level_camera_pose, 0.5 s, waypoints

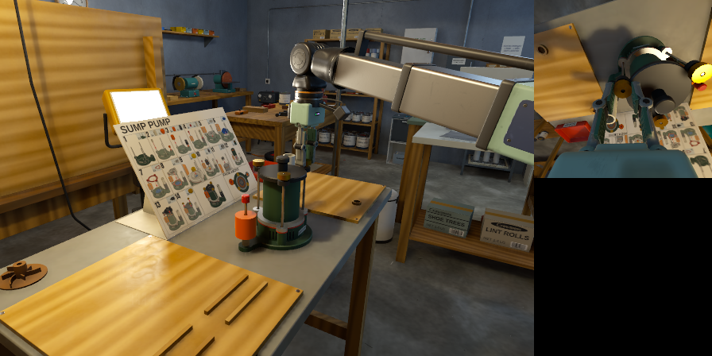R 97 224 814, 0 100 0, -66 0 -76, 26. Base. Camera 406, 1 32 95, 100 -2 0
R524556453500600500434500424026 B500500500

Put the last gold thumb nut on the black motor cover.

R524556453500600500434500425037
